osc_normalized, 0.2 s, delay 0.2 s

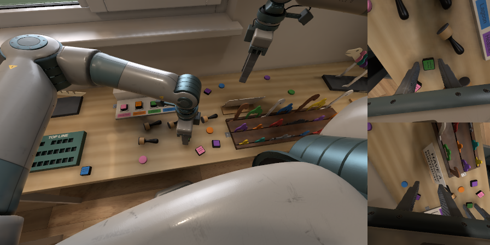R 447 -399 190, 0 -1 -100, -74 67 0, 50. L 358 -129 20, 0 -1 -100, 88 -47 0, 50. Base. Camera 119 -27 548, 49 -19 -85, -35 -94 0

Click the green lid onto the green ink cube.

[0.000, 0.000, 0.000, 0.000, 0.000, 0.000, 0.22, -0.001, 0.001, -0.003, 0.000, 0.000, 0.000, 0.22, 0.000, 0.000, 0.000]
